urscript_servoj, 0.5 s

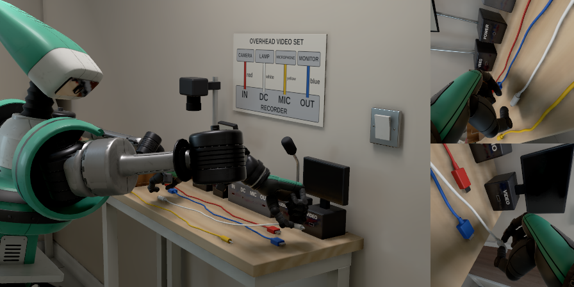R joints 118 54 -113 113 44 -81 47, 577 -284 914, 8 -60 -80, 99 11 2, 2, tips 17 35 106, 18 58 108, 6 45 63, -10 43 56, -22 42 51. L joints 97 54 -94 121 36 -104 57, 508 266 889, -5 60 -80, -99 -10 -1, 12, tips 17 -28 107, 17 -66 108, 6 -43 74, -10 -40 66, -21 -39 60. Torso joints 186. Base. Camera -298 -1301 1351, 53 83 -18, 84 -54 0
servoj([2.0591, 0.9429, -1.9664, 1.9668, 0.7593, -1.4166, 0.8285]) # right
rq_move(250) # right
set_thumb([0.017, 0.035, 0.106]) # right
set_index([0.018, 0.058, 0.108]) # right
set_middle([0.006, 0.045, 0.063]) # right
set_ring([-0.010, 0.043, 0.056]) # right
set_little([-0.022, 0.042, 0.051]) # right
servoj([1.6970, 0.9481, -1.6322, 2.1201, 0.6339, -1.8074, 0.9867]) # left
rq_move(224) # left
set_thumb([0.017, -0.028, 0.107]) # left
set_index([0.017, -0.066, 0.108]) # left
set_middle([0.006, -0.043, 0.074]) # left
set_ring([-0.010, -0.040, 0.066]) # left
set_little([-0.021, -0.039, 0.060]) # left
set_torso([0.186])
set_base([0.000, 0.000, 0.0000])

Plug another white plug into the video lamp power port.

servoj([2.0593, 0.9423, -1.9661, 1.9670, 0.7595, -1.4175, 0.8291]) # right
rq_move(255) # right
set_thumb([0.018, 0.041, 0.103]) # right
set_index([0.019, 0.051, 0.104]) # right
set_middle([0.007, 0.045, 0.063]) # right
set_ring([-0.011, 0.044, 0.056]) # right
set_little([-0.021, 0.042, 0.051]) # right
servoj([1.6432, 0.9190, -1.6504, 2.0893, 0.6014, -1.7961, 1.0387]) # left
rq_move(223) # left
set_thumb([0.017, -0.027, 0.106]) # left
set_ring([-0.010, -0.040, 0.067]) # left
